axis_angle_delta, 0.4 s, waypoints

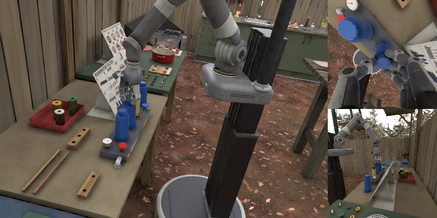R 512 27 207, 0 0 -100, 50 -87 0, 35, tips 0 -26 176, 30 15 175, 0 32 179, -30 15 175. Base. Camera 476 1195 813, -10 -87 -48, -99 5 12

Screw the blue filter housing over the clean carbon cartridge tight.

position: 0.2 -0.2 0.0; rotation: 0.00 0.00 -1.00 50.7; gripper: 2.1; thumb: 0.0 1.7 -0.6; index: 0.0 0.1 0.0; middle: 0.0 -1.9 -0.5; ring: 0.0 0.1 0.0
base: -0.1 0.0 0.0
